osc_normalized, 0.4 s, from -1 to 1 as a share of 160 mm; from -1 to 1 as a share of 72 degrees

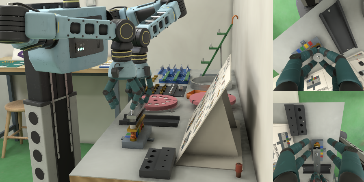R 404 -180 991, 0 0 -100, -94 -35 0, 45, tips 19 -31 131, 19 30 131, -19 30 131, -19 -30 131. L 346 2 951, 0 0 -100, 23 97 0, 3, tips 19 9 131, 19 -10 131, -19 -10 132, -19 10 132. Base. Camera 1009 -1029 1302, -53 81 -25, 84 54 -4

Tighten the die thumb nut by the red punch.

[0.000, 0.000, 0.000, 0.000, 0.000, 0.000, 0.20, 0.000, 0.000, 0.000, 0.000, 0.000, 0.000, 0.000, 0.000, 0.000, 0.000, 0.000, 0.000, 0.000, 0.000, 0.000, 0.001, 0.001, -0.134, 1.00, 0.001, -0.017, -0.016, 0.000, 0.040, -0.021, 0.000, 0.032, -0.021, 0.000, -0.038, -0.026, 0.000, 0.000, 0.000]
